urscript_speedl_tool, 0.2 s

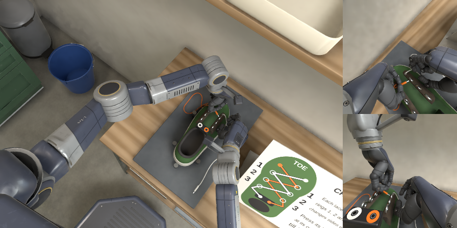R 250 923 338, -15 78 61, 71 -34 61, 5, tips 18 33 107, 18 61 108, 7 43 74, -10 40 66, -21 39 60. L 213 920 382, -24 90 -36, -76 -41 -50, 0, tips 18 -37 106, 19 -53 108, 7 -45 63, -10 -43 56, -22 -42 51. Base. Camera 1011, 6 93 37, 100 -6 0

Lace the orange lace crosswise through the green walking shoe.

speedl(in_tool([0.009, 0.002, 0.009, 0.48, 0.02, 0.19]), a=5) # right
rq_move(243) # right
set_thumb([0.000, 0.000, 0.000]) # right
set_index([0.000, 0.000, 0.000]) # right
set_middle([0.000, 0.000, 0.000]) # right
set_ring([0.000, 0.000, 0.000]) # right
set_little([0.000, 0.000, 0.000]) # right
speedl(in_tool([0.006, 0.009, 0.004, 0.04, -0.07, -0.22]), a=5) # left
rq_move(255) # left
set_thumb([0.000, 0.000, 0.000]) # left
set_index([0.000, 0.000, 0.000]) # left
set_middle([0.000, 0.000, 0.000]) # left
set_ring([0.000, 0.000, 0.000]) # left
set_little([0.000, 0.000, 0.000]) # left
set_base([0.000, 0.000, 0.00])
